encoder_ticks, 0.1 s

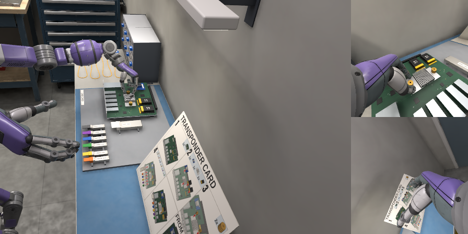R joints 38 75 41 139 -115 95 -42, 421 -356 414, 86 43 -27, 35 -89 -30, 96, tips 15 -12 123, 21 106 124, 4 106 125, -13 107 122. L joints 84 35 -29 44 79 -70 -17, 662 297 53, -10 -44 -89, -97 23 0, 13, tips 14 -26 124, 15 -66 126, 6 -44 74, -10 -40 66. Torso joints 439. Base. Camera 487 -845 815, 28 74 -61, 96 -27 11
2485,2899,2512,3628,745,3131,1566,96,15,-12,123,21,106,124,4,106,125,-13,107,122,2999,2447,1722,2551,2947,1253,1855,13,14,-26,124,15,-66,126,6,-44,74,-10,-40,66,439,0,0,2048

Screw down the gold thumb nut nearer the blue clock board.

2485,2899,2512,3628,744,3131,1566,96,15,-12,123,21,106,124,4,106,125,-13,107,122,3000,2447,1722,2551,2947,1252,1855,12,15,-27,124,14,-67,126,6,-44,74,-10,-40,66,439,0,0,2048
